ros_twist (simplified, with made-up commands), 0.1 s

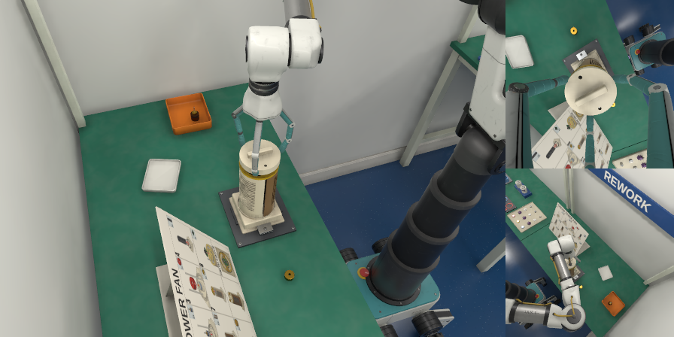R 481 -170 249, 0 1 -100, -55 84 0, 92, tips 0 -50 199, 46 28 200, -46 27 200. Base. Camera 701 428 979, -20 -60 -78, -96 29 3

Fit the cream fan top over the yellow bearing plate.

twist: {linear: {x: -0.003, y: 0.001, z: -0.031}, angular: {x: 0.00, y: 0.00, z: 0.00}}
gripper: {position: 0.077}
thumb: {thumb_x: 0.000, thumb_y: 0.000, thumb_z: 0.000}
index: {index_x: 0.000, index_y: 0.000, index_z: 0.000}
middle: {middle_x: 0.000, middle_y: 0.000, middle_z: 0.000}
cmd_vel: {linear: {x: 0.000, y: 0.000}, angular: {z: 0.00}}
